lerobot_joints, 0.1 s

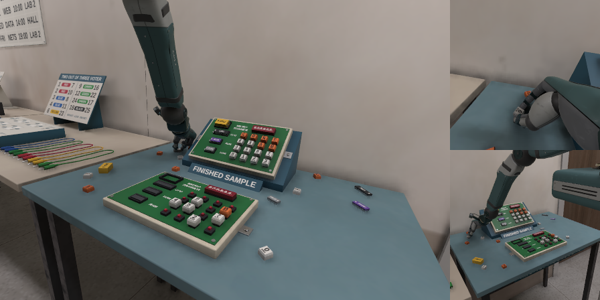R joints -26 94 56 -17 47, 689 341 15, 10 53 -84, 99 -17 1, 6, tips 16 30 125, 16 60 126, 6 43 74. Torso joints 842. Base. Camera 63 -249 272, 82 50 -29, 53 -85 5
{"j1.pos": -25.6, "j2.pos": 93.6, "j3.pos": 55.7, "j4.pos": -17.4, "j5.pos": 46.6, "grip.pos": 7, "thumb_x.pos": 16.0, "thumb_y.pos": 30.1, "thumb_z.pos": 124.8, "index_x.pos": 15.7, "index_y.pos": 60.0, "index_z.pos": 126.0, "middle_x.pos": 6.4, "middle_y.pos": 43.1, "middle_z.pos": 74.2, "t1.pos": 842.3, "forward.pos": 0.0, "left.pos": 0.0, "turn_left.pos": 0.0}

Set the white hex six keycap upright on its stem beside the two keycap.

{"j1.pos": -26.0, "j2.pos": 93.5, "j3.pos": 50.8, "j4.pos": -6.6, "j5.pos": 33.0, "grip.pos": 6, "thumb_x.pos": 15.4, "thumb_y.pos": 30.9, "thumb_z.pos": 124.4, "index_x.pos": 15.4, "index_y.pos": 59.9, "index_z.pos": 125.6, "middle_x.pos": 6.5, "middle_y.pos": 43.0, "middle_z.pos": 73.3, "t1.pos": 842.1, "forward.pos": 0.0, "left.pos": 0.0, "turn_left.pos": 0.0}
